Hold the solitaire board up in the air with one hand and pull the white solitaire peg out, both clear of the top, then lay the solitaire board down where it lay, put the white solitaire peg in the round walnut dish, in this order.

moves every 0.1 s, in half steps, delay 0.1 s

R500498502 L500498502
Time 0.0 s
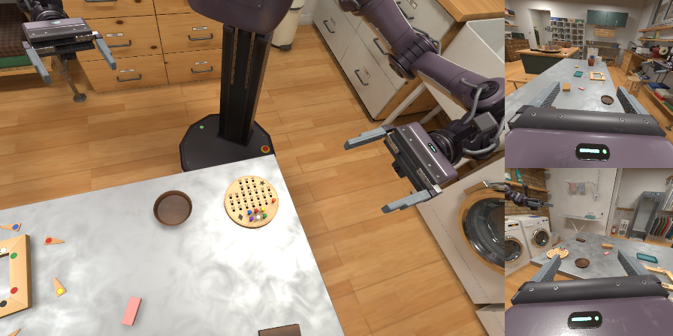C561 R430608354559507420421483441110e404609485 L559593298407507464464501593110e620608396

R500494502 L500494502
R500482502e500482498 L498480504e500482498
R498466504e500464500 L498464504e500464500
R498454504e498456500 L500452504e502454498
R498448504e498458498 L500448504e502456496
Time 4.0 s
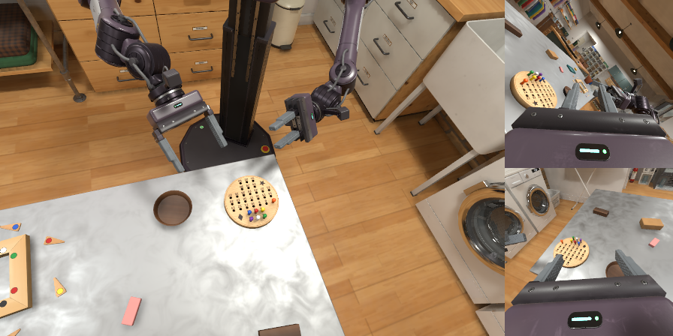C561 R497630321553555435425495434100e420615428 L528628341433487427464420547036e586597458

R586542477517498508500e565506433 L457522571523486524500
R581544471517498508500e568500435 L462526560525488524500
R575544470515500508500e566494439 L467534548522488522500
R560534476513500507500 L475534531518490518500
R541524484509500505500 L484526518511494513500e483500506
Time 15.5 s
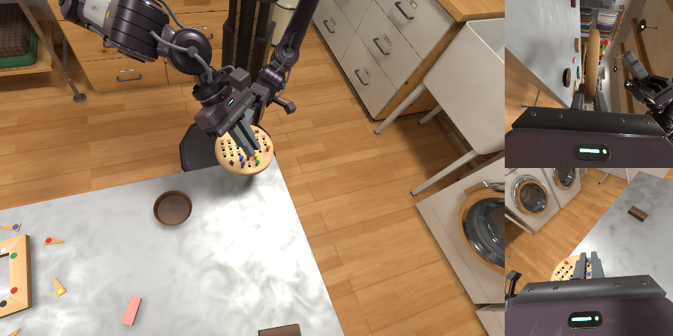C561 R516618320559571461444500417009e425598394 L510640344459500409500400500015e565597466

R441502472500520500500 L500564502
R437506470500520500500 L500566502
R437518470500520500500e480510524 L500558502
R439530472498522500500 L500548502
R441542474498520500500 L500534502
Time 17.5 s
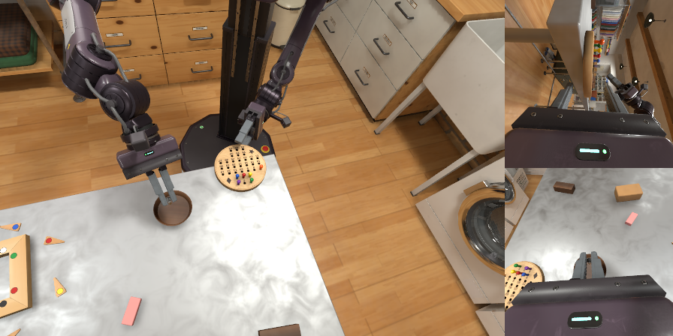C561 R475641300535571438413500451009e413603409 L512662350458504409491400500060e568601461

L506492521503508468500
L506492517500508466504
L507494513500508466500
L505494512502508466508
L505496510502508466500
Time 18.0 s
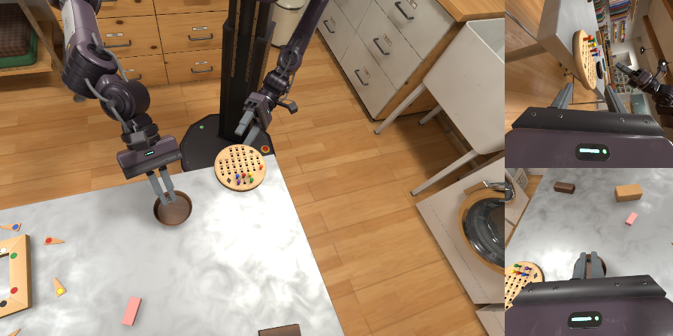C561 R476641300535571438413500451009e413603409 L514660356455522413458409500060e576593466

L503496506502508466510
L502498502502508466500
L502498498502508466504e500496502
L502500498502508466500
L504500500502508466504
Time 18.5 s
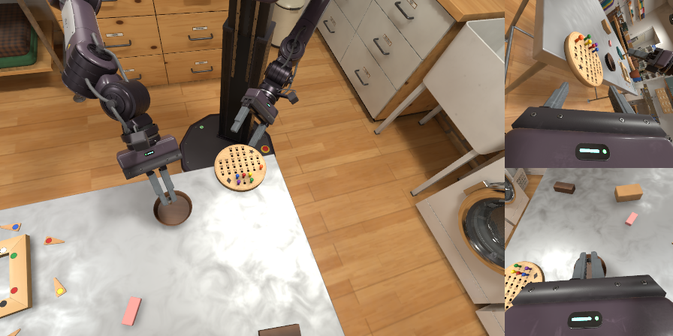C561 R476641300535571438413500451009e413603409 L515660356458537417433426502076e578591467

L502498502503510468500
L502498500503510468505e507504493
L504498500502508466500e515510486
L504498498502508466504e518516482
L504498498502508466500e516520478
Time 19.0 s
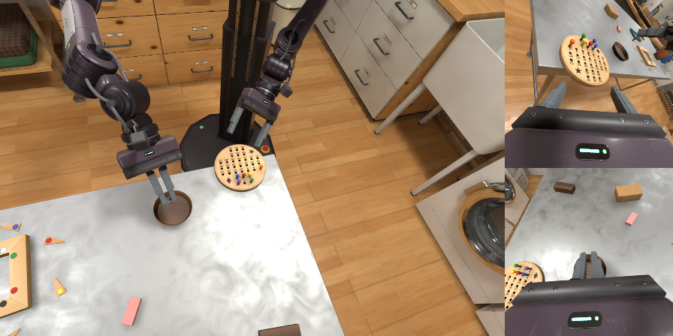C561 R476641300535571438413500451009e413603409 L516659356465552422413451507085e580592466

L504496500502508466506e514522476
L504498500501508468500e522528463
L500496498501508470500e561552409
L498496498501506474500e582562361
L504498500502504480500e570554342
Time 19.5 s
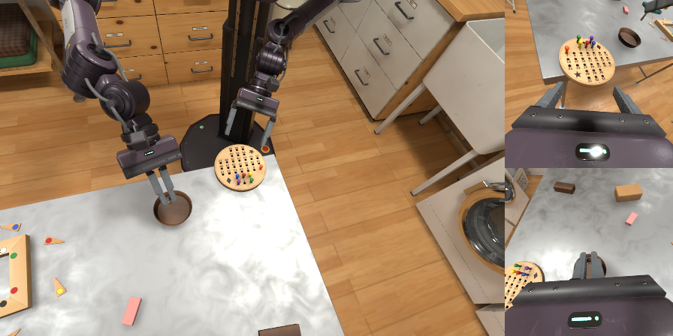C561 R475641300535571438413500451009e413603409 L516659355477562425403481514095e589600454

L502498500502504482500e544546330
R500500502 L504500500502504482500e522536325
R498498502 L506502499501502486500e501520341
L508502499501500490500e491508378
L506500499e492502439
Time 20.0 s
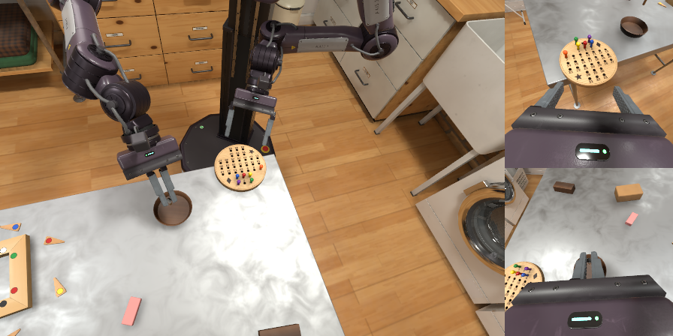C561 R476641300535571438413500451009e413603409 L517659355485566427402497517095e600610410

L500498500500500498500
L498498502
hold
hold
hold
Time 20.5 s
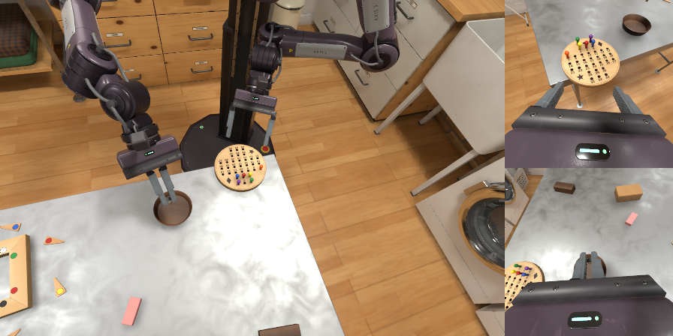C561 R475641300535571438413500451009e413603409 L518659354487567427402500517095e599610403

hold
hold
L498500496
L495502488
L496506480
L499508472
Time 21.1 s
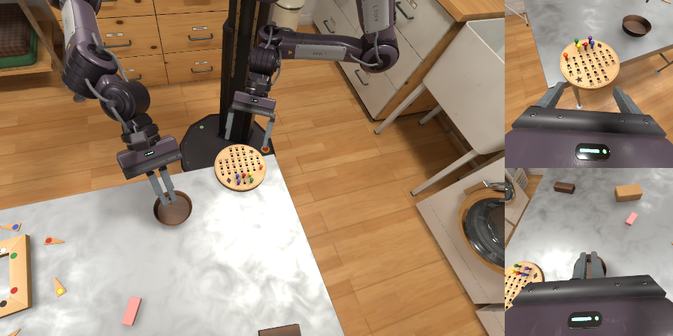C561 R476641300535571438413500451009e413603409 L517659352487567427402500517095e599611402

L502504462
L508500457
L513500452
L517500448
L518500446
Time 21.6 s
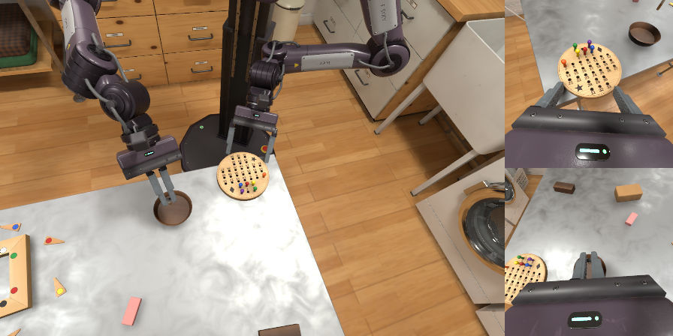C561 R476641300535571438413500451009e413603409 L519661339487567427402500517095e603606395

L520498446
L519498450
L515498456
L511498469
L506498481
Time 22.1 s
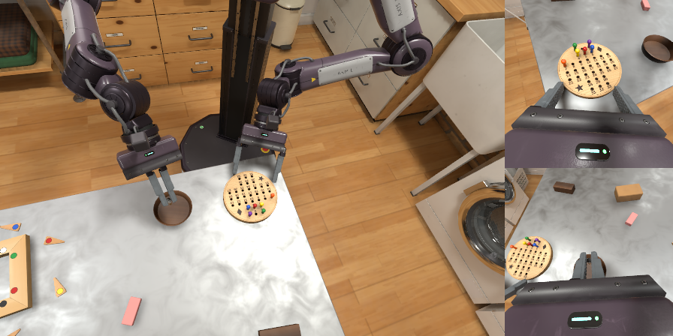C561 R476641300535571438413500451009e413603409 L524661326487567427402500517095e608600390

hold
L500498500
hold
hold
R500508504 L501494508
R499518506 L502486516
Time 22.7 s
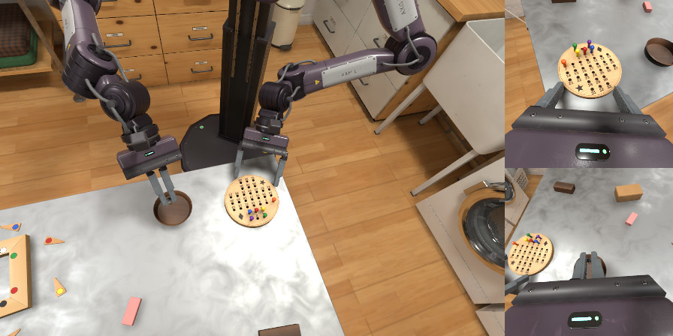C561 R476641300535571438413500451009e413603409 L524661325487567427402500517095e609599389

R499532508 L509472525
R499544510 L519456530
R499544510 L535444526
R499538510e509512511 L546434521
R501528506 L550432515
